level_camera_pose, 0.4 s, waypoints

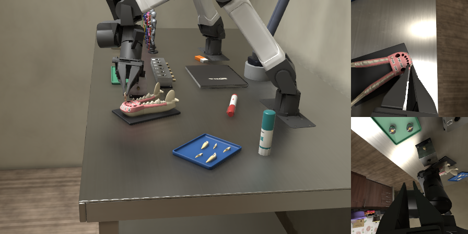R -144 273 1244, -10 82 -56, 98 0 -18, 15. L -109 363 1005, -5 77 -63, -100 -9 -3, 5. Camera 425, 1 39 92, 100 -4 0
R464568561490582444598500482015 L473591501495577437400491497005

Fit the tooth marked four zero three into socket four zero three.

R464568561490582444598499482015 L473592501495577437400491497004
